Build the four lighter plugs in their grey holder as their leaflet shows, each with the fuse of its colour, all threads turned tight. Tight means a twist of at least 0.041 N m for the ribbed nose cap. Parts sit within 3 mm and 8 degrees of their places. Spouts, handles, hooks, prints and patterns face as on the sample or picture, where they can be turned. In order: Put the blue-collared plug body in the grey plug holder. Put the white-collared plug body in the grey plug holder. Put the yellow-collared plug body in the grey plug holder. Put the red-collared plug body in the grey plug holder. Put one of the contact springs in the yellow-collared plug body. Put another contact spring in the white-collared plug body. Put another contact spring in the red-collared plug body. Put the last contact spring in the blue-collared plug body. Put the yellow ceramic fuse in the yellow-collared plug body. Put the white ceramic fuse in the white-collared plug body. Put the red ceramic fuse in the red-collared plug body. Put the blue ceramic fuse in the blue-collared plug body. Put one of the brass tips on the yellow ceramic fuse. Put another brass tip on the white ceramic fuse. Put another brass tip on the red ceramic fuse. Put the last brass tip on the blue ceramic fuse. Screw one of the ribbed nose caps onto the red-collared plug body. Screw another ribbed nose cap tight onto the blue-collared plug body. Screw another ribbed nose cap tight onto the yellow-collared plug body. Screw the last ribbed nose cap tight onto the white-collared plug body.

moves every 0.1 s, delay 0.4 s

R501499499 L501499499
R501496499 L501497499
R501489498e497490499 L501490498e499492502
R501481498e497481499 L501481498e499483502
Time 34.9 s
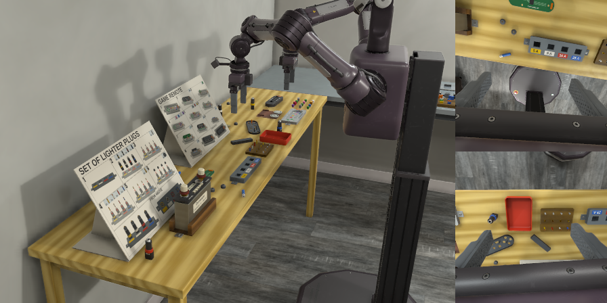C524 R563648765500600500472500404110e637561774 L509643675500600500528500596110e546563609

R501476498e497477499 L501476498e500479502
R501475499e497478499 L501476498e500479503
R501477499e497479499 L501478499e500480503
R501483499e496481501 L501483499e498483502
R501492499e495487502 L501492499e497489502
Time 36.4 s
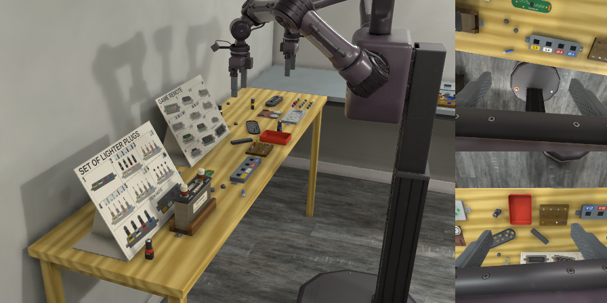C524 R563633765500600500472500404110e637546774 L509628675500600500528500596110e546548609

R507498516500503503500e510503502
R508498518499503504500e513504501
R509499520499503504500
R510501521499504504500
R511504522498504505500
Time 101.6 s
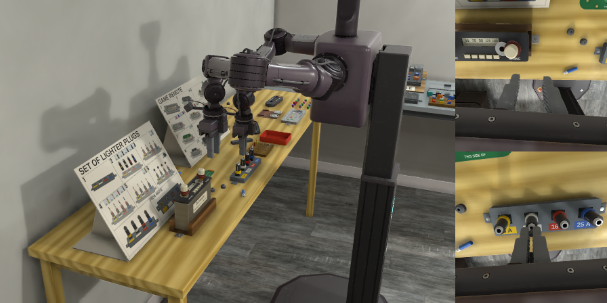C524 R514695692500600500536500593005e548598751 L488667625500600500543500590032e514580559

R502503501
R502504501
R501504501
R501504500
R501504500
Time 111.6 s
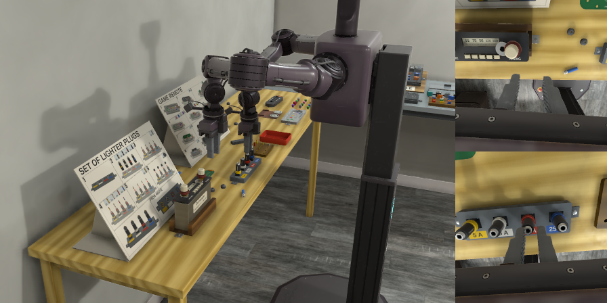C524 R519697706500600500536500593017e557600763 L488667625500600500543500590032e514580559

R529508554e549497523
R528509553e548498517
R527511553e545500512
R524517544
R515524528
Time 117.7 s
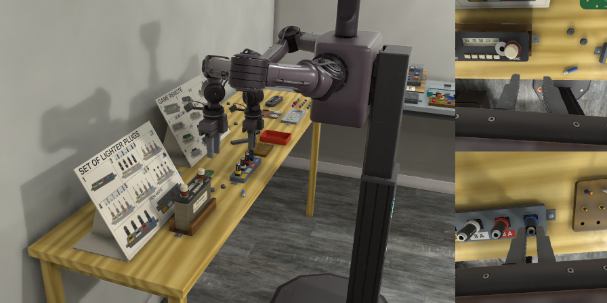C524 R523699716500600500536500593017e564599769 L488667625500600500543500590032e514580559

R509498542
R512505554
R512509559
R512510559e533500515
R512511558e529499511
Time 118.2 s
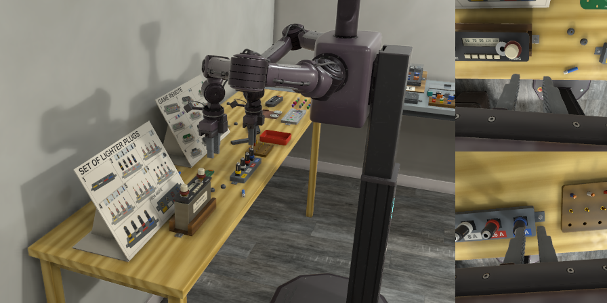C524 R524696724500600500536500593017e568597772 L488667625500600500543500590032e514580559

R510515550e519503507
R507521535e507507502
R504522519
R502518507
R501510500
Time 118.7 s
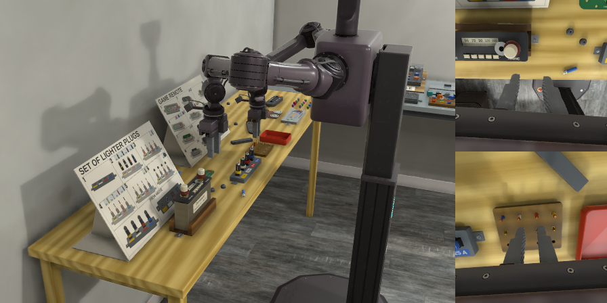C524 R530702756500600500536500593017e588596782 L488667625500600500543500590032e514580559

hold
hold
hold
hold
R501500500500500500483
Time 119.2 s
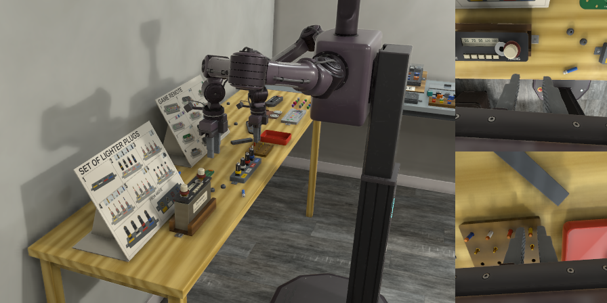C524 R531711764500600500536500593017e590600783 L488667625500600500543500590032e514579559

hold
hold
hold
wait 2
R500494499
R500484499
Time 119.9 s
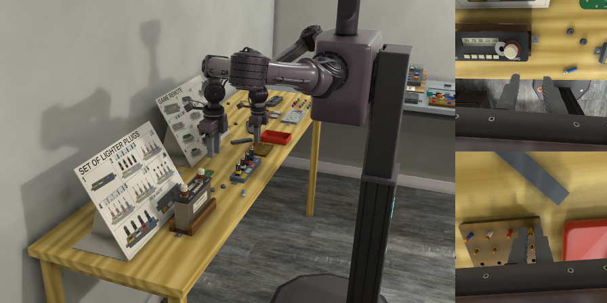C524 R531711764500600500536500593005e590600783 L488667625500600500543500590032e514579559

R498475492
R495468478
R492471464
R488482452
R485490445e463497486
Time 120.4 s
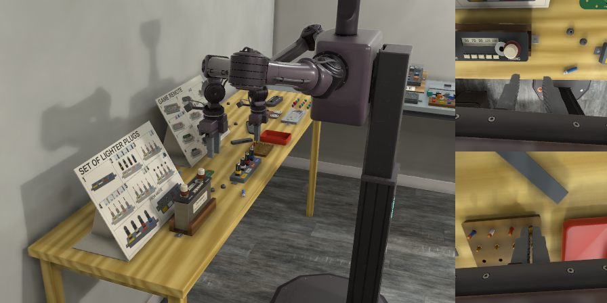C524 R531708763500600500536500593004e590599783 L488667625500600500543500590032e514579559

R485493444e460497483
R486493444
R487494444
R486494445
R486494445
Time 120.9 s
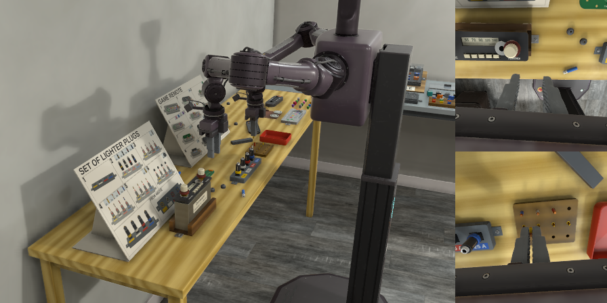C524 R525696742500600500536500593004e581595779 L488667625500600500543500590032e514580559

R486495444e462502464
R485494444e464495459 Le499500501
R486495447e468492458
R488497450e472488455
R491501460e479490461
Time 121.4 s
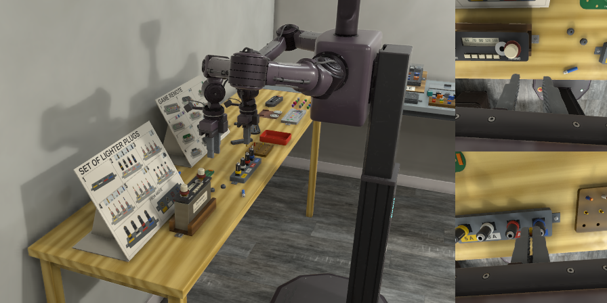C524 R517693711500600500536500593004e559597765 L488667625500600500543500590032e514580559

R495507476
R498508490
hold
R501501501
hold
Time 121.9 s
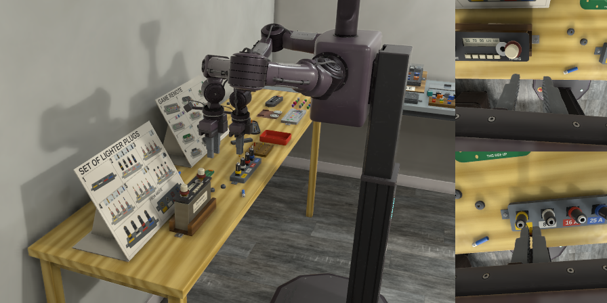C524 R510692683500600501536499593004e543592741 L488667625500600500543500590032e514579559

hold
hold
hold
R502499502
hold
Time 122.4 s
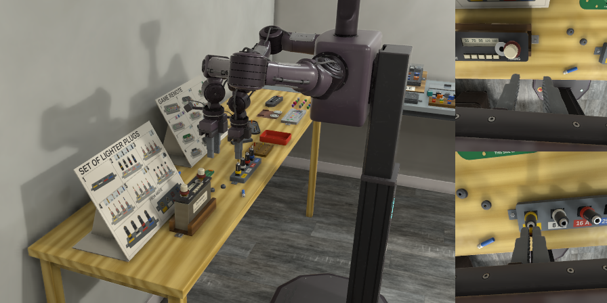C524 R509694680500600500536500593004e542594739 L488667625500600500543500590032e514579559

hold
hold
R502500500
R502502500
R501504500
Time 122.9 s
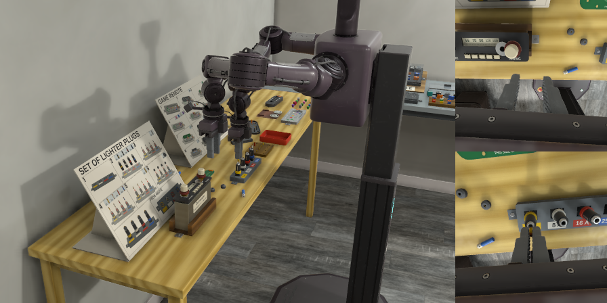C524 R510694680500600500536500593004e542594739 L488667625500600500543500590032e514579559

R501505500
R501505500
R501505501
R501505501
R502504500
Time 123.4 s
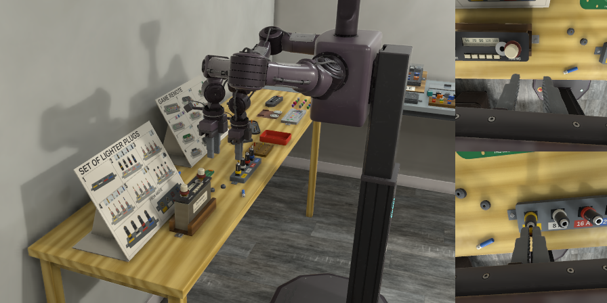C524 R510696680500600500536500593004e542594738 L488667625500600500543500590032e514579559

R502504500
hold
hold
hold
R501500501500500500513
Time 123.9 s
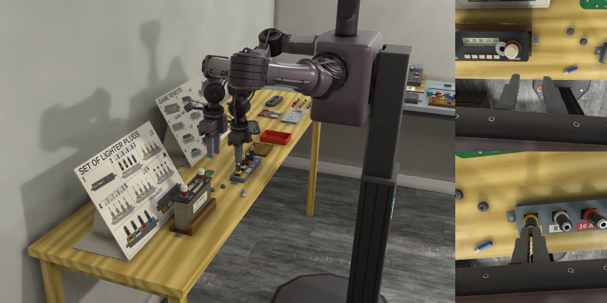C524 R510699680500600500536500593004e542596738 L488667625500600500543500590032e514579559

hold
hold
hold
hold
hold
R502495503
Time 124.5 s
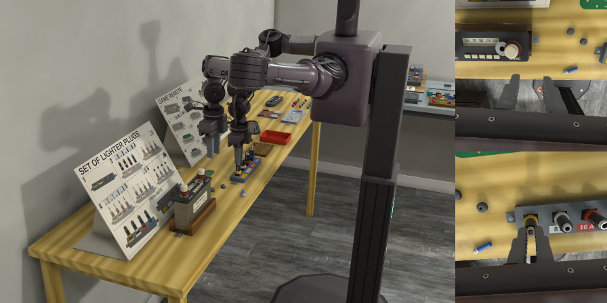C524 R510699680500600500536500593016e541597738 L488667625500600500543500590032e514579559

R503489508
R507488522
R511494539
R514499551
R515502556e527492539
R515503557e529492536
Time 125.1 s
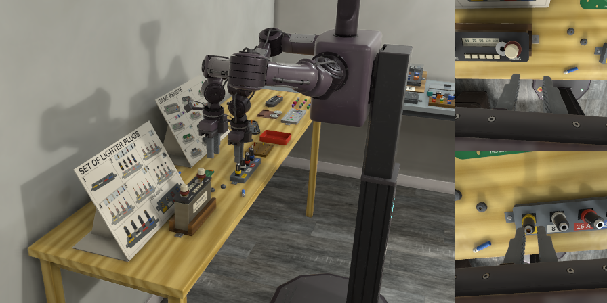C524 R510697681500600500536500593017e542595740 L488667625500600500543500590032e514579559

R515503557e533495536
R515505558e534497532
R516507557500500500500e534499528
R515508557e535500525
R515512556e535510522
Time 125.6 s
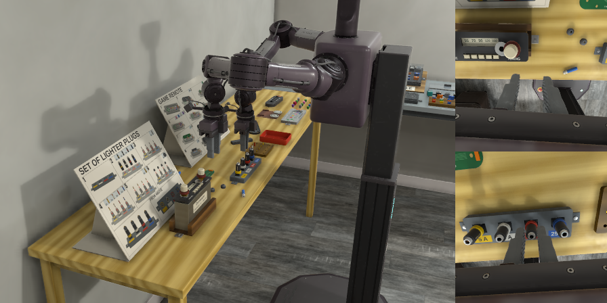C524 R516697709500600500536500593017e555591760 L488667625500600500543500590032e514580559

R513517547e527515516
R509522531e513514508
R505522516e503518502
R502517505e500517500
R501509501
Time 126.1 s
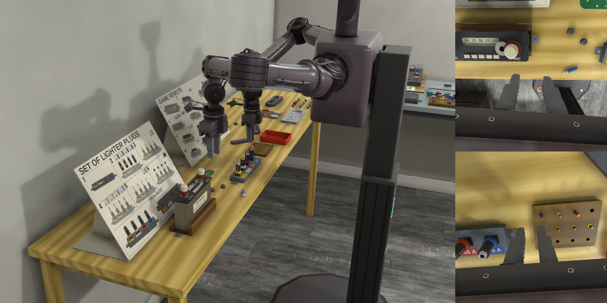C524 R523701741500600499536501593017e575592777 L488668625500600500543500590032e514580559

R501502499
R501500499
hold
hold
hold
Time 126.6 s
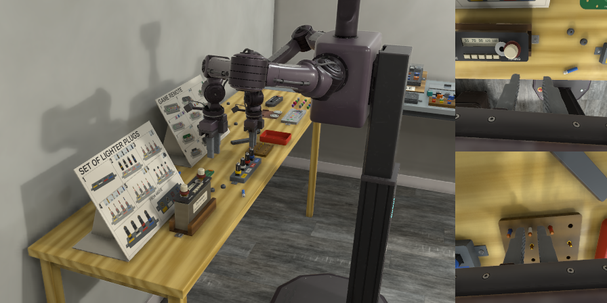C524 R526711750500600500536500593017e580599779 L488667625500600500543500590032e514580559

hold
R500499499
hold
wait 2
R501499500500500500483
hold
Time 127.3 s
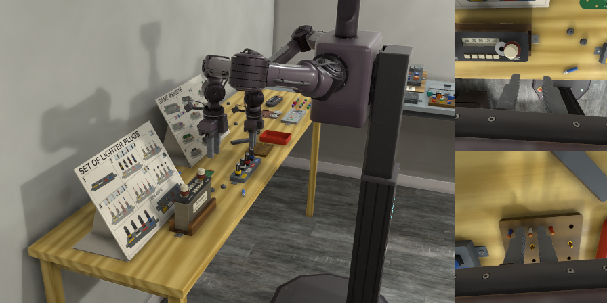C524 R525711749500600500536500593017e579600779 L488667625500600500543500590032e514580559

hold
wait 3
R501495500
R501486499
R500475492
R497468480
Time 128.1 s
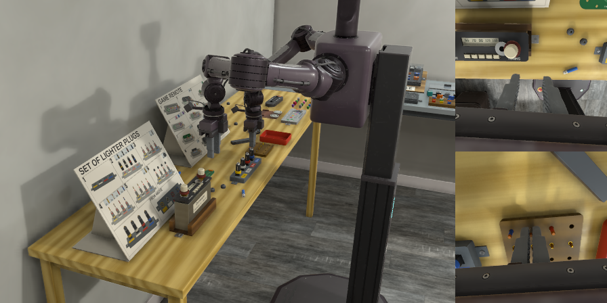C524 R525711749500600500536500593004e579599779 L488667625500600500543500590032e514580559

R493470466
R490479453
R489487446
R489491444e463498477
R490492445e463497473
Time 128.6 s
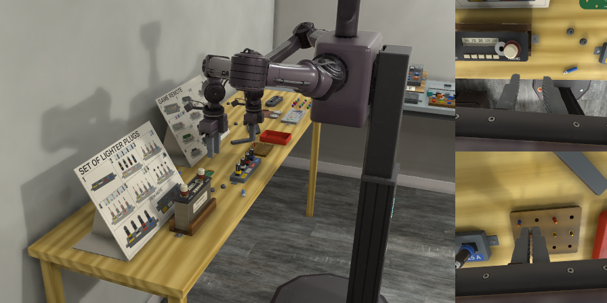C524 R525702745500600500536500593004e580596779 L488667625500600500543500590032e514580559

R490492445
R490493447
R490495450
R493500461
R496506476
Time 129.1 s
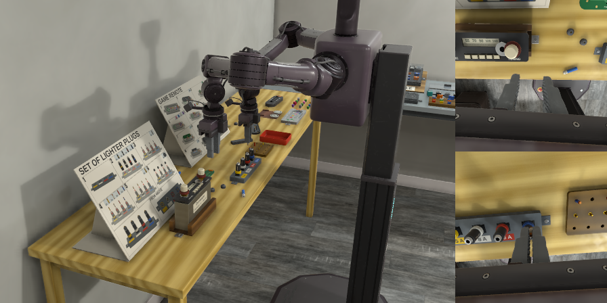C524 R519694717500600500536500593004e562594768 L488667625500600500543500590032e514579559

R499508489
R501504498
hold
R501499501
hold
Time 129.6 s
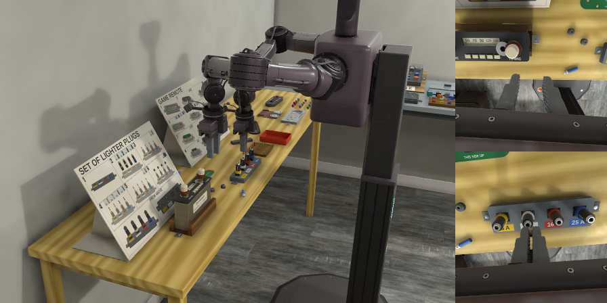C524 R514693693500600500536500593004e548596752 L488667625500600500543500590032e514580559

R501501500
R501503501
R501504502
R501505502
R501505501
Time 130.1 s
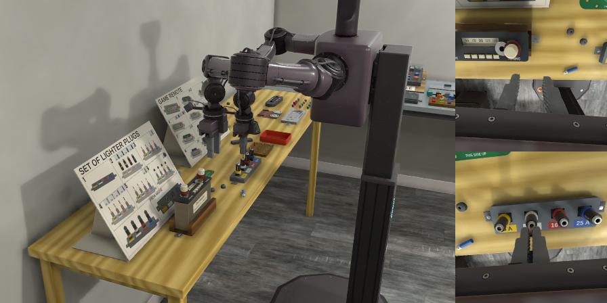C524 R514694692500600500536500593004e548597751 L488667625500600500543500590032e514580559

R502505500
R502505500
R501505500
R501503501
R501501501
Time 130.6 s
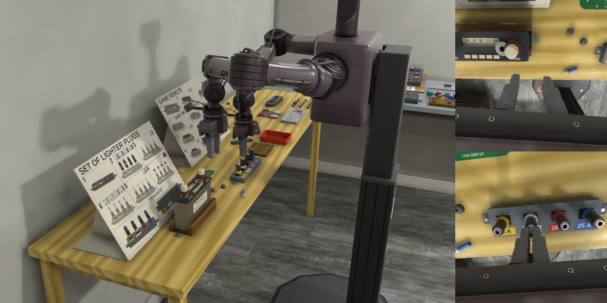C524 R514697692500600500536500593004e548599751 L488667625500600500543500590032e514580559

hold
hold
hold
hold
R502499501
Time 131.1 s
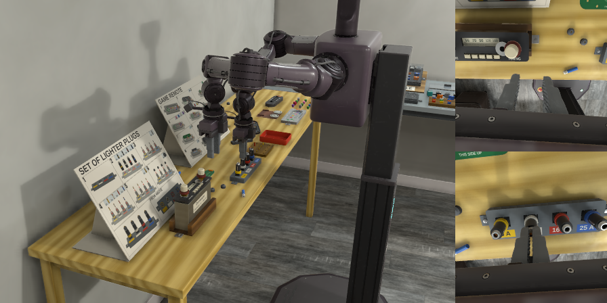C524 R514699692500600500536500593004e548600750 L488667625500600500543500590032e514580559

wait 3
R502500500500500500513
hold
R501499501
R501499501
hold
hold
R502496503
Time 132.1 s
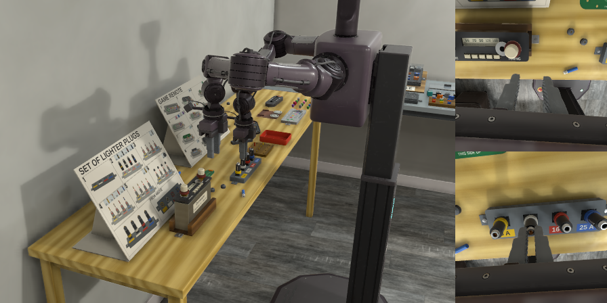C524 R514699692500600500536500593016e548600750 L488667625500600500543500590032e514580559

R503490507
R506489519
R510494535
R512499547e526492532
R513502553e530494531
R514504554e533497530
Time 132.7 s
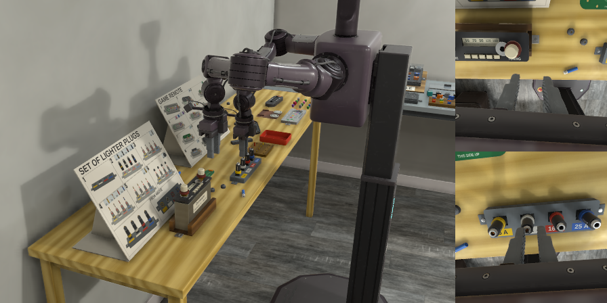C524 R515697695500600500536500593017e549599752 L488667625500600500543500590032e514580559

R514506554e533497526
R514506554
R514507554
R514509553
R514510552
